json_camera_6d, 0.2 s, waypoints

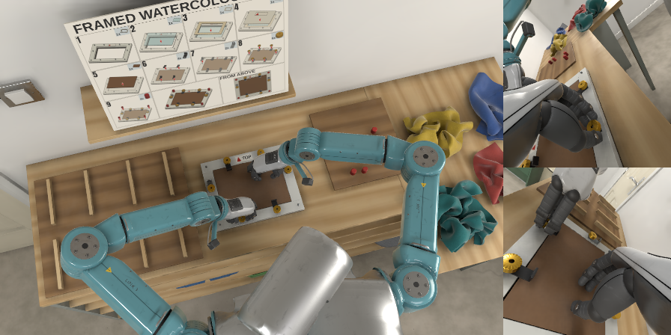R 42 24 1390, 0 36 93, -100 -1 1, 25, tips 15 26 124, 24 66 125, 6 67 125. L -28 142 1340, 0 36 93, -90 40 -15, 17, tips 15 -29 125, 24 -61 125, 7 -61 126. Base. Camera 2159, 0 -36 -93
{"right": {"position": [0.042, 0.024, 1.390], "rotation": [-0.017, 0.933, -0.360, -1.000, -0.015, 0.008], "gripper": 0.025, "thumb": [0.015, 0.026, 0.124], "index": [0.024, 0.066, 0.125], "middle": [0.006, 0.067, 0.125]}, "left": {"position": [-0.028, 0.142, 1.340], "rotation": [0.426, 0.845, -0.324, -0.905, 0.398, -0.151], "gripper": 0.017, "thumb": [0.015, -0.029, 0.125], "index": [0.024, -0.061, 0.125], "middle": [0.007, -0.061, 0.126]}, "base": [0.000, 0.000, 0.000]}

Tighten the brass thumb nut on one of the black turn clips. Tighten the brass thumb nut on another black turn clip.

{"right": {"position": [0.044, 0.026, 1.398], "rotation": [-0.015, 0.932, -0.362, -1.000, -0.012, 0.011], "gripper": 0.018, "thumb": [0.016, 0.033, 0.123], "index": [0.023, 0.064, 0.125], "middle": [0.006, 0.064, 0.124]}, "left": {"position": [-0.029, 0.141, 1.341], "rotation": [0.311, 0.888, -0.340, -0.950, 0.291, -0.110], "gripper": 0.000, "thumb": [0.017, -0.046, 0.120], "index": [0.023, -0.057, 0.123], "middle": [0.006, -0.055, 0.123]}, "base": [0.000, 0.000, 0.000]}
